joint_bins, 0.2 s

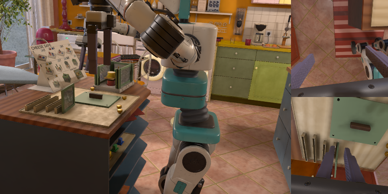R joints 88 35 -75 74 -77 85 133, 568 -128 1036, 4 43 -90, -100 7 -1, 23. L joints 151 76 -114 115 -61 115 -137, 310 369 1171, 0 0 -100, 0 -100 0, 128. Torso joints 389. Base. Camera 38 1182 1356, 14 -94 -32, -98 -16 5

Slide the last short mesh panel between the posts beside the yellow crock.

132 102 123 116 122 127 139 47 128 128 128 128 128 128 128 255 128 128 128 128
